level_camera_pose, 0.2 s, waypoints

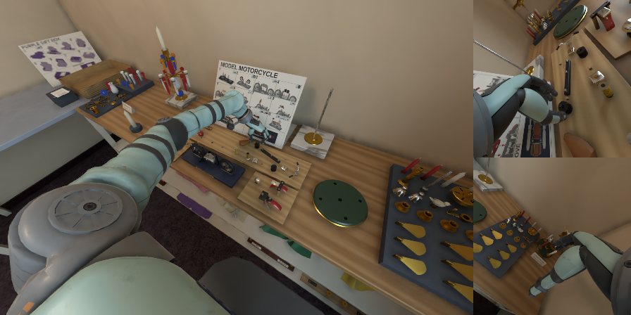R 556 216 -59, -1 100 0, 54 0 84, 81, tips 13 -10 103, 18 89 104, 3 90 105. L 55 536 540, 1 100 0, -98 1 20, 33, tips 13 -17 105, 20 -62 105, 5 -62 105. Base. Head 33 44. Camera 1364, -5 77 64, 100 7 0
R639554235499600500554500584081t500500500i500500500m500500500 L514634385501600500402501520033t500500500i500500500m500500500 B500500500 E500500

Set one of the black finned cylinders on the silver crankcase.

L514637385500600500407501536033 E499500
